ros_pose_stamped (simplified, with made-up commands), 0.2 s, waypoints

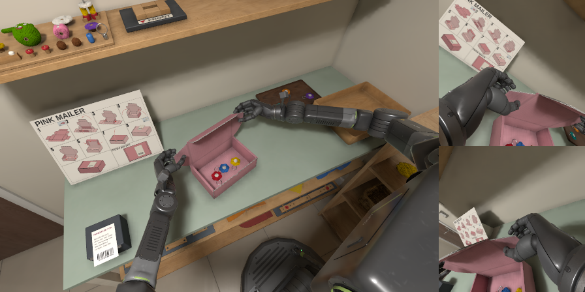R 605 -150 1004, 33 89 -31, 94 -35 -1, 30, tips 15 24 124, 21 69 125, 4 69 125, -12 69 122, -27 72 109. L 605 152 1004, 32 -89 -31, -94 -34 0, 30, tips 15 -25 125, 21 -69 126, 4 -70 125, -12 -70 121, -28 -72 110. Base. Camera 156 289 1640, 48 -35 -80, -64 -77 -4
right_pose: {position: {x: 0.6052, y: -0.1497, z: 1.0039}, orientation: {x: -0.664, y: -0.462, z: -0.481, w: 0.338}}
right_gripper: {position: 0.0302}
right_thumb: {thumb_x: 0.0152, thumb_y: 0.0241, thumb_z: 0.1242}
right_index: {index_x: 0.0212, index_y: 0.0694, index_z: 0.1251}
right_middle: {middle_x: 0.0037, middle_y: 0.0692, middle_z: 0.1251}
right_ring: {ring_x: -0.0124, ring_y: 0.0695, ring_z: 0.1216}
right_little: {little_x: -0.0272, little_y: 0.0718, little_z: 0.1089}
left_pose: {position: {x: 0.6054, y: 0.1517, z: 1.0043}, orientation: {x: 0.663, y: -0.464, z: 0.481, w: 0.337}}
left_gripper: {position: 0.0298}
left_thumb: {thumb_x: 0.0151, thumb_y: -0.0246, thumb_z: 0.1246}
left_index: {index_x: 0.0211, index_y: -0.0692, index_z: 0.1256}
left_middle: {middle_x: 0.0041, middle_y: -0.0695, middle_z: 0.1254}
left_ring: {ring_x: -0.0125, ring_y: -0.0695, ring_z: 0.1213}
left_little: {little_x: -0.0278, little_y: -0.0721, little_z: 0.1096}
base: {forward: 0.0000, left: 0.0000, turn_left: 0.000}

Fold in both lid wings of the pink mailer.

right_pose: {position: {x: 0.6053, y: -0.1498, z: 1.0040}, orientation: {x: -0.665, y: -0.462, z: -0.481, w: 0.338}}
right_gripper: {position: 0.0207}
right_thumb: {thumb_x: 0.0152, thumb_y: 0.0285, thumb_z: 0.1242}
right_index: {index_x: 0.0212, index_y: 0.0659, index_z: 0.1251}
right_middle: {middle_x: 0.0037, middle_y: 0.0639, middle_z: 0.1251}
right_ring: {ring_x: -0.0124, ring_y: 0.0641, ring_z: 0.1216}
right_little: {little_x: -0.0272, little_y: 0.0665, little_z: 0.1089}
left_pose: {position: {x: 0.6055, y: 0.1519, z: 1.0044}, orientation: {x: 0.663, y: -0.464, z: 0.481, w: 0.337}}
left_gripper: {position: 0.0183}
left_thumb: {thumb_x: 0.0151, thumb_y: -0.0309, thumb_z: 0.1246}
left_index: {index_x: 0.0211, index_y: -0.0629, index_z: 0.1256}
left_middle: {middle_x: 0.0041, middle_y: -0.0642, middle_z: 0.1254}
left_ring: {ring_x: -0.0125, ring_y: -0.0661, ring_z: 0.1213}
left_little: {little_x: -0.0278, little_y: -0.0667, little_z: 0.1096}
